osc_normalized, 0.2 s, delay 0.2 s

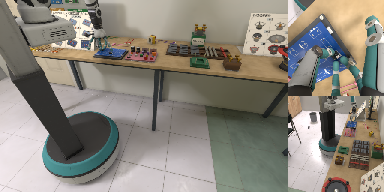R 420 178 820, 0 0 -100, 81 58 0, 23, tips 0 -20 146, 98 -32 141, 12 15 146, -12 16 146, -98 -32 140. Base. Camera -81 -889 1239, 52 58 -63, 74 -67 -1

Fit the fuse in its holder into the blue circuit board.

[0.048, -0.138, 0.054, 0.000, 0.000, 0.000, 0.70, 0.000, 0.014, -0.004, 0.036, -0.012, -0.036, 0.001, 0.008, -0.002, 0.010, 0.000, 0.000, -0.036, -0.013, -0.032, 0.000, 0.000, 0.000]
